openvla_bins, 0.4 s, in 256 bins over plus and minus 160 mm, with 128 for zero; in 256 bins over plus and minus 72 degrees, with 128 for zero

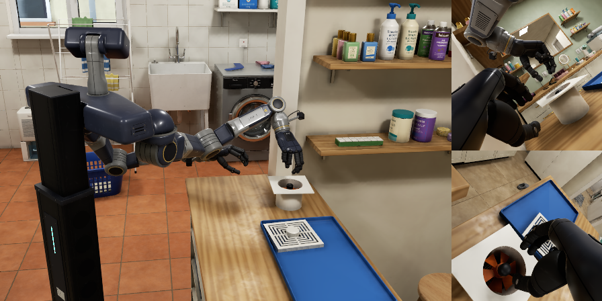R 247 64 1653, -2 93 36, 44 33 -84, 38, tips 15 20 124, 24 74 125, 7 73 125, -10 41 64, -22 40 59. L 60 66 1752, 77 64 -2, -56 69 46, 34, tips 15 -23 124, 21 -72 126, 4 -72 126, -12 -72 122, -28 -73 109. Base. Camera 815, 2 -93 -37

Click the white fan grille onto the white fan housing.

128 128 128 128 128 128 102 128 128 128 128 128 128 128 128 128 128 127 129 128 128 128 122 124 129 128 128 128 91 128 128 128 128 128 128 128 128 128 128 128 128 128 128 128 128 128 128
